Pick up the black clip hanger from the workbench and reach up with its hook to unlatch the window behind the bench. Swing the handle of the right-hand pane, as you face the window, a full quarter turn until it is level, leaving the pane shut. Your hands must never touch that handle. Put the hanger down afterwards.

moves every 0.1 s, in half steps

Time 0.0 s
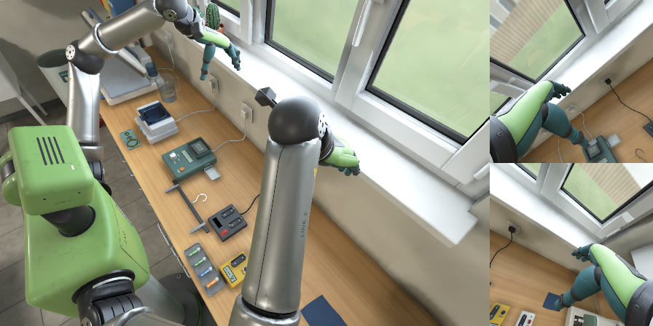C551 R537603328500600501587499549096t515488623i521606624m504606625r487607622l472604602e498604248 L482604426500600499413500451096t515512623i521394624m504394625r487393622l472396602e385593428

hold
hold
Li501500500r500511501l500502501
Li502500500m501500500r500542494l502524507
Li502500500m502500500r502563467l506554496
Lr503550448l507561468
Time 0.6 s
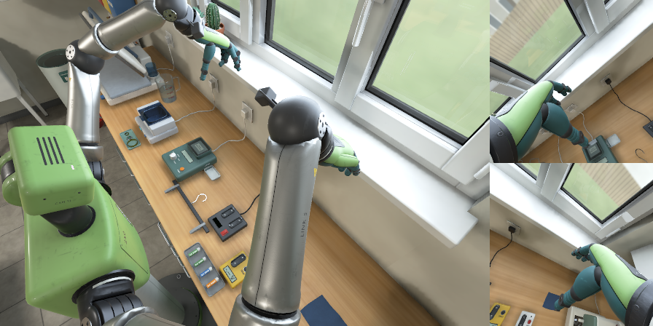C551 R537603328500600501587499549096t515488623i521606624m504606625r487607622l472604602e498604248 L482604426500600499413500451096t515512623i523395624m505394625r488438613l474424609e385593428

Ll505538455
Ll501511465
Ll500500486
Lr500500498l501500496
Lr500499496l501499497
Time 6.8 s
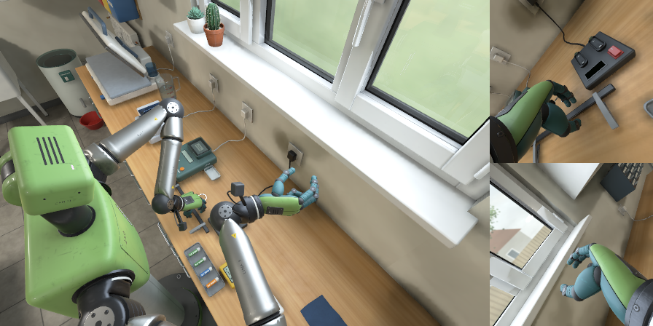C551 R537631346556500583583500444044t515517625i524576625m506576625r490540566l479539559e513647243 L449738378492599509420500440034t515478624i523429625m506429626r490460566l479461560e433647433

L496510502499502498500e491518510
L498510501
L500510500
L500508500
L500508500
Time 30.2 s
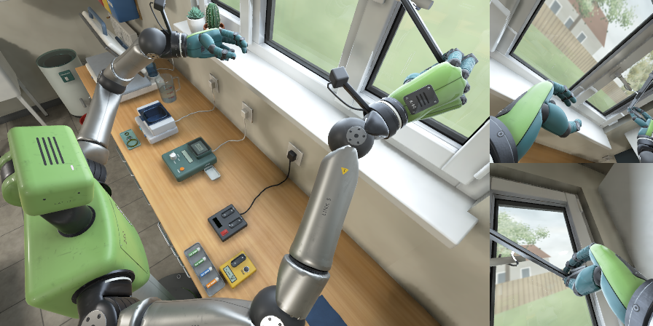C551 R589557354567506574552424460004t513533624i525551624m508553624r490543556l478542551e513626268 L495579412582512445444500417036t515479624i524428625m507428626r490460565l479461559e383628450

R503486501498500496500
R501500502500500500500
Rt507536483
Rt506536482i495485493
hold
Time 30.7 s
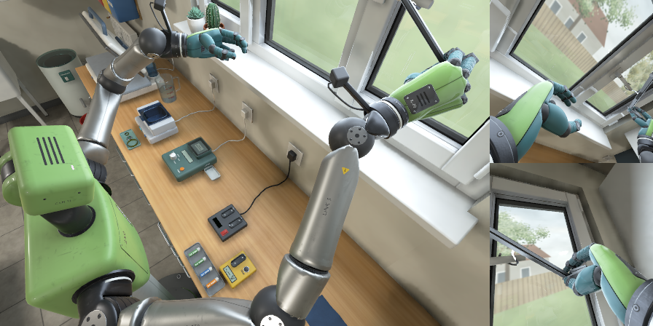C551 R589557354567507574551424460004t514534623i526552624m508553624r490543556l478542551e513626269 L495579412582512445444500417036t515479624i524428625m507428626r490460565l479461559e383628450

hold
hold
R493500505504502500500
R486506508509506505500
R479514513513510510500
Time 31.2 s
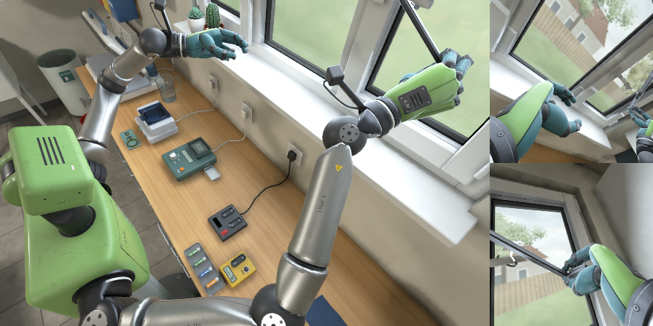C551 R587558355569505572552427455004t515535623i528552624m508554625r490543556l478542551e513627269 L495579412582512445444500417036t515479624i524428625m507428626r490460565l479461559e383628450

R476520514518514512500
R473522513521516513500t505535483i491484492
R473522513521516513500
R473520513521516515500
R473518518519516516500e494494539
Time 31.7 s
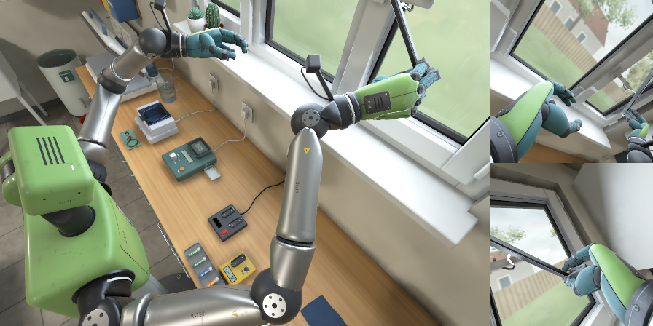C551 R581563357578502563552443437003t514535623i528551624m508555625r490543556l478542551e514629277 L495579412582512445444500417036t515479624i524428625m507428626r490460565l479461559e383628450

R473516520519516516500e492490542
R473516518521516515500e490492545
R483514507518514512500t506534483i491484491m496482489
R495510493513510510500
R513506475507506506500
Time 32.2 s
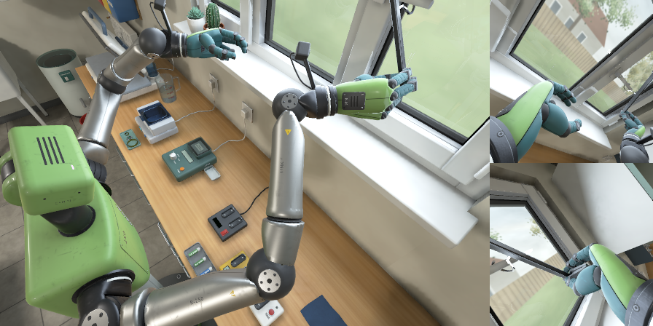C551 R576567360585502552549461422004t512535623i524552624m507555625r490543556l478542551e512628287 L495579412582512445444500417036t515479624i524428625m507428626r490460565l479461559e383628450

R525502461
R532500457
R531500455t509533484m498481488
R532500457e505504465
R531500455e504502464
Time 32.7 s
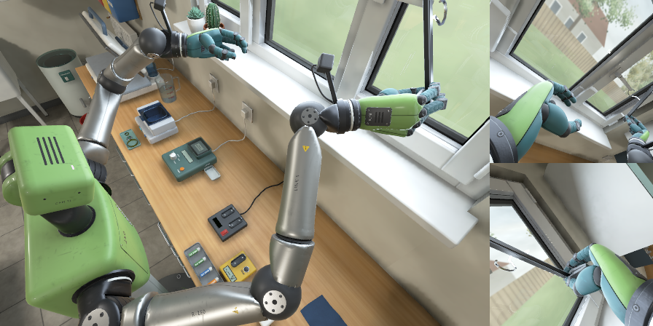C551 R585568347586502552548462421004t512535623i524552624m505555625r490543556l478542551e514630279 L495579412582512445444500417036t515479624i524428625m507428626r490460565l479461559e383628450

R520502455
R506506456
R481514454
R455522454
R442528459e504522442
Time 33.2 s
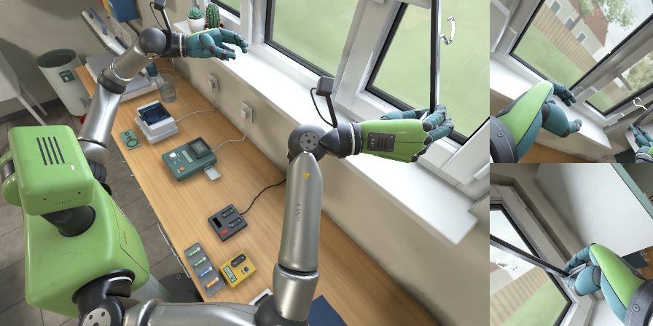C551 R581571335586502552548462421004t512535623i523552624m505555625r490543556l478542551e515635267 L495579412582512445444500417036t515479624i524428625m507428626r490460565l479461559e383628450

R437534468501500502500e501518450
R440540490504498505500e501520471
R441548515507496506500e505520496
R446556542508494508500e505520517
R446562559508494510500e506522536
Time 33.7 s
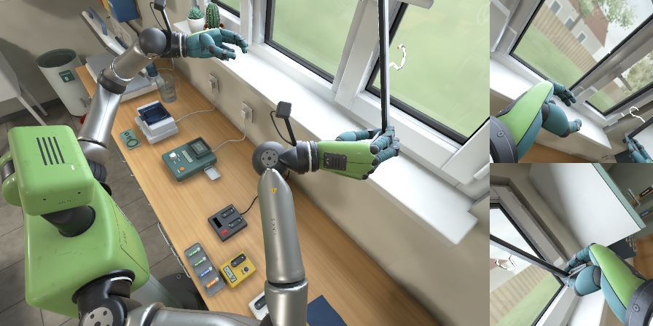C551 R565584337584503555553468421004t512535623i523552624m505555625r490543556l478542551e516640261 L495579412582512445444500417036t515479624i524428625m507428626r490460565l479461559e383628450

R448562563510494509500e506522545
R447564565510494509500e505524548
R448564563510492509500e503524550
R449566564511492511500t508533485i495481491m499480488e502526553
R448564563511494511500e499528556
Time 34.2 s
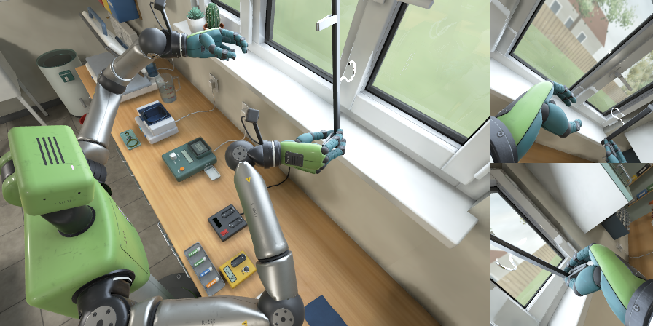C551 R551602355580504560560481422004t512535623i524552624m506555625r490543556l478542551e517647274 L495579412582512445444500417036t515479624i524428625m507428626r490460565l479461559e383628450

R448562563510494509500e496528558
R448564563508494510500e494530559
R450564562508492510500e491532558
R449564564510492509500
R448562563510494509500e481556570
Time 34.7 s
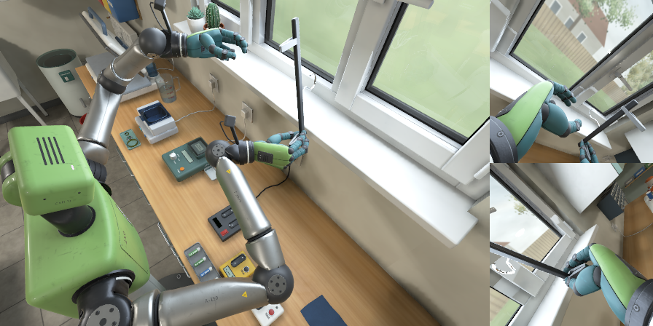C551 R536619372575505566566493425003t512535623i525551624m507555625r490543556l478542551e515656290 L495579412582512445444500417036t515479624i524428625m507428626r490460565l479461559e383628450

R448564563510494509500
R448564563510492509500
R451560559510494509500
R454558556508494510500
R466542542507494506500e472548542
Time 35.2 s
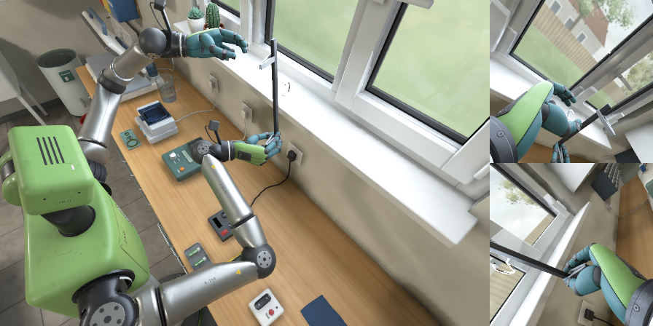C551 R523635388571505570570504429003t512535623i525551625m507555625r490543556l478542551e508669307 L495579412582512445444500417036t515479624i524428625m507428626r490460565l479461559e383628450

R478526526t509533485i494482490e474546530
R489512511503498501500e485528517
hold
R502500499
R502500499
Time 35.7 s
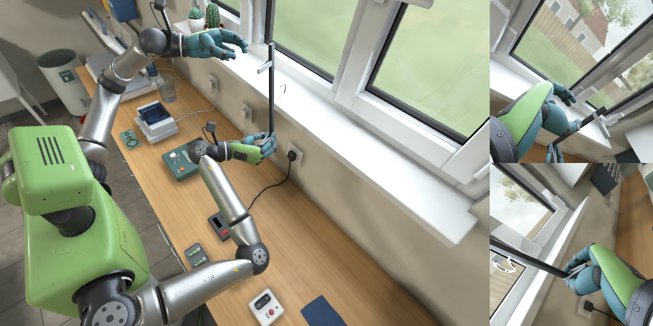C551 R521638391570504571571506430004t512534623i524551625m507554625r490543556l478542551e505676311 L495579412582512445444500417036t515479624i524428625m507428626r490460565l479461559e383628450

hold
hold
L508512492499500498500
L520528485498500496500
L531544476498498494500
L540554471494498492500
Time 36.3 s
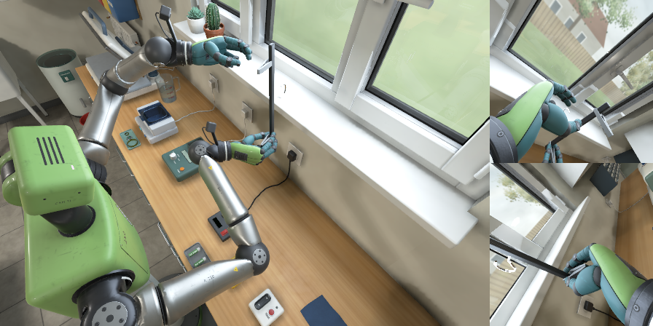C551 R521638391570504571571506430004t512534623i524551625m507554625r490543556l478542551e505676310 L498583410583510445445501417036t515479624i524428625m507428626r490460565l479461559e385630451

L543554467494500492500
L544548469497500493500
L541530472498498496500e536504494
L539514473e537494491
L535500475e539492488
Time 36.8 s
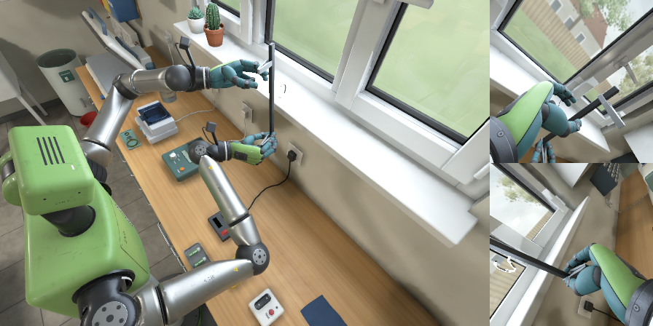C551 R521638391570504571571506430004t512534623i524551625m507554625r490543556l478542551e505676310 L509594402584503446446501416036t515479624i524428625m507428626r490460565l479461559e395633450

Rt509533485i495481489m497481487 L532498478e536492487
L524498486e525494492
L515498489e515496494
hold
L502500499
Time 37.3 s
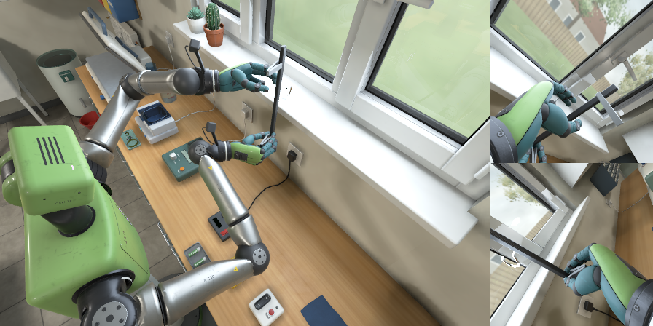C551 R521638391570504571571506430004t513534623i522552624m507554624r490543556l478542551e505676310 L516594398584503446446501416036t515479624i524428625m507428626r490460565l479461559e402631447

Rm497482489 Lt500498500i500503500m499504499
Lt500495500i500505500m499506499
Li500505500
Lt500496500i500505500m500504500
Lt500497500i500505500m500504500
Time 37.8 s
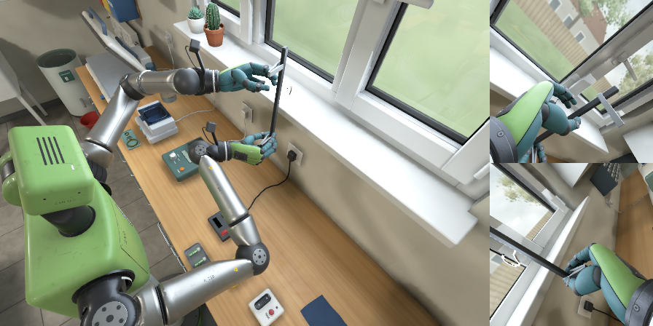C551 R521638391570504571571506430004t513534623i522553624m507553624r490543556l478542551e505676310 L516594398584503446446501416025t516474624i524434625m506434625r490460565l479461559e402631447

Lt499497500i500505500m500504500
Rt507533486 Lt499496500i500505500m500504500
Lt500496500i500505500m500504500
Lt500496500i500505500m500504500
Lt500496500m500504500
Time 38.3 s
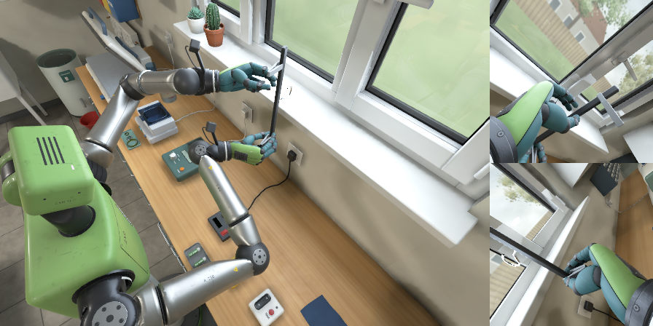C551 R521638390570504571571506430004t513534624i522553624m507553624r490543556l478542551e505676310 L516594398584503446446501416014t515469624i524441626m506440625r490460565l479461559e402631447

Lt500496500m500503500
Lt500496500
Rt506533485 Lt500498500i499502500
Lt501491497i499505498m500504498r500499499l500500499
Lt500498500i500501500m500501500r500500501l500500501
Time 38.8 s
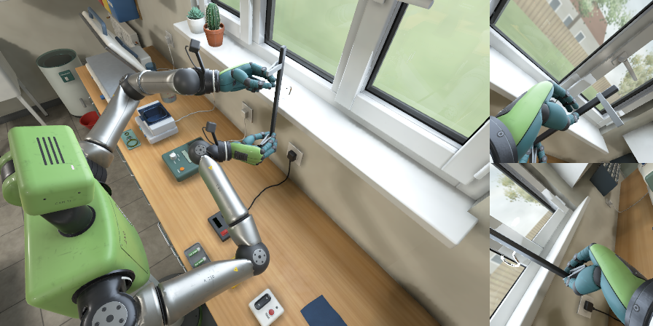C551 R521638390570504571571506430004t513534624i522552624m507554624r490543556l478542551e505676310 L516594398584503446446501416003t515463624i523446625m506444624r490460565l479461559e402631447

Lt500493498i500503499m500503499r500500499l500500499
Lt501490496i499504498m500504498r500500497l501500497
Lt500503501i500497500m500499501r500500501l501500500
Lr500500502l500500501
Lm500497502r500500502
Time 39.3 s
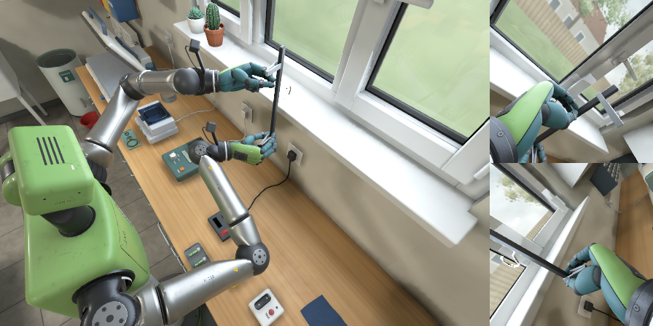C551 R521638390570504571571506430004t513534624i522552624m507554624r490543556l478542551e505676310 L516594398584503446446501416000t515459623i523446624m506446624r490460565l479461558e402631447

Li500499501
Lt500504500i500497500m500496500
Lt500509500i500491500m500491500
Lt500512500i500488500m500487500
Rt505532485
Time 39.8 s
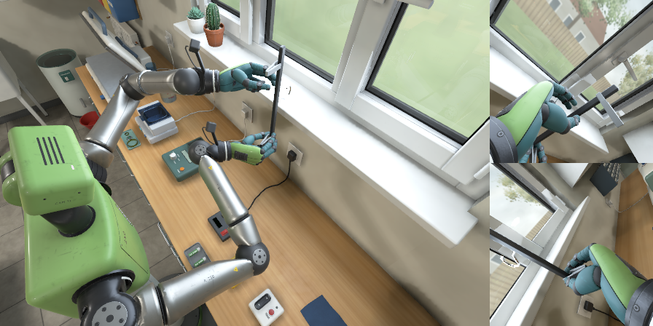C551 R521638391570504571571506430004t513534624i522552624m507554624r490543556l478542551e505676310 L516594398584503446446501416019t515470624i524436625m506436625r490460566l478461559e402631447

Lm500495500
hold
hold
L504500498
L507498497501502502500
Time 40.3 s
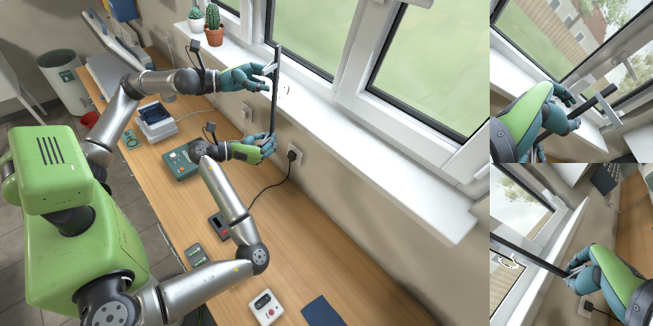C551 R521638391570504571571506430004t512534624i522552624m507554624r490543556l478542551e505676310 L516594398584503446446501416029t515475624i523431625m506431625r490460566l478461559e402631447

L512498493502504504500
L514496492502504504500
L516496491502504504500
L514496492502504504500
L508498494502502504500
